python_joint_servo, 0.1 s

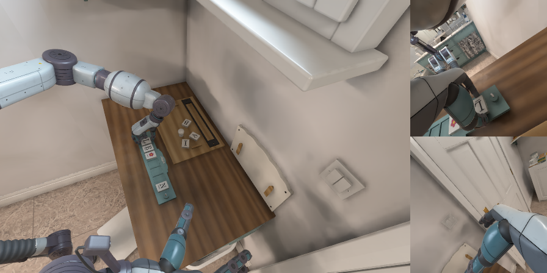R joints 64 53 -18 141 23 -95 131, 679 -275 423, 80 46 -40, 46 -88 -10, 119, tips 21 -14 152, 30 130 154, 6 130 155. L joints 100 50 -88 90 102 -106 -138, 629 324 33, 2 1 -100, 100 1 2, 30, tips 22 -23 153, 22 -91 154, 9 -56 79. Torso joints 432. Base. Camera 590 -336 855, 32 54 -78, 91 -41 9
right.servo_j([1.124, 0.927, -0.310, 2.459, 0.408, -1.653, 2.291])
right.gripper.move(0.119)
right.move_thumb(0.021, -0.014, 0.152)
right.move_index(0.030, 0.130, 0.154)
right.move_middle(0.006, 0.130, 0.155)
left.servo_j([1.750, 0.877, -1.541, 1.568, 1.787, -1.846, -2.401])
left.gripper.move(0.030)
left.move_thumb(0.022, -0.023, 0.153)
left.move_index(0.022, -0.091, 0.154)
left.move_middle(0.009, -0.056, 0.079)
torso.move(0.432)
base.move(0.000, 0.000, 0.000)

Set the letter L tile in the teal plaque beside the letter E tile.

left.servo_j([1.749, 0.878, -1.541, 1.569, 1.786, -1.844, -2.401])
left.gripper.move(0.036)
left.move_thumb(0.022, -0.019, 0.153)
left.move_index(0.022, -0.097, 0.154)
left.move_middle(0.009, -0.055, 0.081)
